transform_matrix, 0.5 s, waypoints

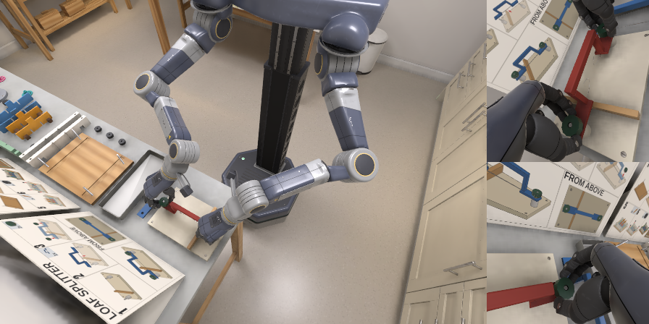R 589 -110 67, 0 0 -100, 79 -62 1, 27, tips 15 26 125, 24 68 125, 7 67 126, -10 40 66, -21 39 60. L 589 91 67, 0 0 -100, -72 70 0, 27, tips 15 -26 125, 24 -68 126, 6 -67 126, -10 -40 67, -22 -39 60. Base. Camera 763 292 847, -48 -27 -84, -50 87 1
right matrix: 0.616 0.788 0.004 0.589 0.788 -0.616 -0.004 -0.110 -0.001 0.006 -1.000 0.067; gripper: 0.027; thumb: 0.015 0.026 0.125; index: 0.024 0.068 0.125; middle: 0.007 0.067 0.126; ring: -0.010 0.040 0.066; little: -0.021 0.039 0.060
left matrix: -0.696 -0.718 0.000 0.589 -0.718 0.696 0.002 0.091 -0.002 0.001 -1.000 0.067; gripper: 0.027; thumb: 0.015 -0.026 0.125; index: 0.024 -0.068 0.126; middle: 0.006 -0.067 0.126; ring: -0.010 -0.040 0.067; little: -0.022 -0.039 0.060
base: 0.000 0.000 0.000

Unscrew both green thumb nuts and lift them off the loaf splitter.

right matrix: 0.106 0.994 -0.003 0.589 0.994 -0.106 -0.004 -0.109 -0.004 -0.003 -1.000 0.066; gripper: 0.008; thumb: 0.017 0.049 0.117; index: 0.023 0.056 0.122; middle: 0.006 0.057 0.121; ring: -0.010 0.040 0.061; little: -0.020 0.039 0.055
left matrix: -0.419 -0.908 -0.003 0.589 -0.908 0.419 0.001 0.090 0.000 0.003 -1.000 0.066; gripper: 0.009; thumb: 0.016 -0.046 0.118; index: 0.023 -0.056 0.122; middle: 0.006 -0.057 0.121; ring: -0.010 -0.040 0.061; little: -0.020 -0.040 0.055
